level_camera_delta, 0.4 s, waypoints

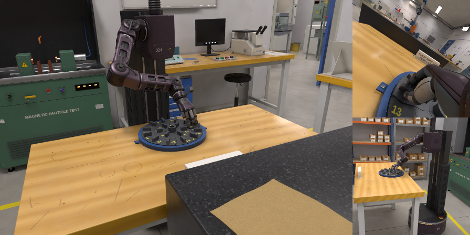R 62 453 1097, 24 96 -14, 31 -21 -93, 5, tips 13 30 104, 21 47 106, 5 48 105, -9 36 47, -18 35 43. Base. Camera 497, -1 36 93, 100 3 0

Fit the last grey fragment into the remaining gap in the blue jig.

R502506500508500514495t502512496i498492497m500496498r501499501l501499501 B500500500
